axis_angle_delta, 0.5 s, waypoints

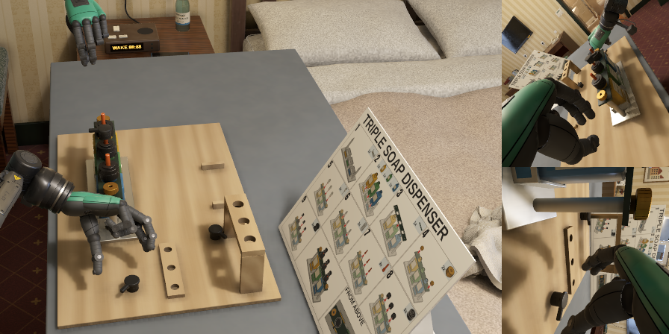R 507 -215 64, 34 -65 -68, 91 40 6, 84, tips 15 -4 125, 24 93 126, 6 96 126, -10 40 66, -21 39 60. L 473 283 203, 12 -27 -95, -16 94 -29, 20, tips 15 -29 124, 24 -64 126, 6 -64 126, -10 -40 66, -22 -39 60. Base. Camera 483 -1174 902, 20 80 -56, 98 -22 4

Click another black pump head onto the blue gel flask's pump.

right position: 0.0 -1.0 -0.2; rotation: 0.37 0.20 0.91 33.5; gripper: 4.8; thumb: -0.1 1.7 0.0; index: 0.0 -2.1 0.0; middle: 0.0 -2.3 0.0; ring: 0.0 0.0 0.0; little: 0.0 0.0 0.0
left position: 0.0 0.0 0.0; gripper: 2.1; thumb: 0.0 0.0 0.1; middle: 0.0 0.0 0.0; ring: 0.0 0.0 0.0; little: 0.1 0.0 0.0
base: 0.0 0.0 0.0
